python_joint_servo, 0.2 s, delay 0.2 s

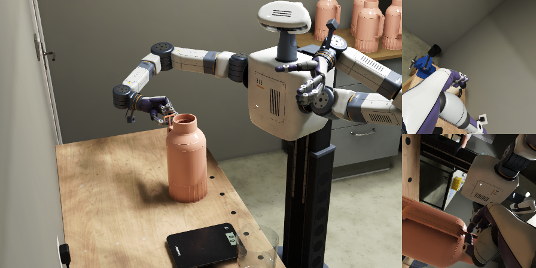R joints 96 62 -105 94 -9 88 4, 442 -174 243, 11 95 -29, -99 13 7, 0, tips 17 36 106, 19 54 108, 7 43 67, -10 40 60, -21 37 56. L joints 29 101 33 142 -108 91 -16, 387 345 546, 96 -28 -7, -26 -94 22, 96, tips 15 12 123, 21 -106 124, 4 -106 125, -13 -107 122, -28 -104 102. Torso joints 728. Base. Camera 1320 1240 1056, -52 -72 -46, -80 59 -3
right.servo_j([1.667, 1.081, -1.827, 1.638, -0.152, 1.535, 0.061])
right.gripper.move(0.000)
right.move_thumb(0.017, 0.036, 0.106)
right.move_index(0.019, 0.054, 0.108)
right.move_middle(0.007, 0.043, 0.067)
right.move_ring(-0.010, 0.040, 0.060)
right.move_little(-0.021, 0.037, 0.056)
left.servo_j([0.503, 1.770, 0.577, 2.476, -1.891, 1.594, -0.282])
left.gripper.move(0.096)
left.move_thumb(0.015, 0.012, 0.123)
left.move_index(0.021, -0.106, 0.124)
left.move_middle(0.004, -0.106, 0.125)
left.move_ring(-0.013, -0.107, 0.122)
left.move_little(-0.028, -0.104, 0.102)
torso.move(0.728)
base.move(0.000, 0.000, 0.000)

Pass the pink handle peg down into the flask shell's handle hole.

right.gripper.move(0.006)
right.move_thumb(0.017, 0.031, 0.107)
right.move_index(0.018, 0.060, 0.108)
right.move_middle(0.006, 0.043, 0.068)
right.move_little(-0.022, 0.037, 0.056)
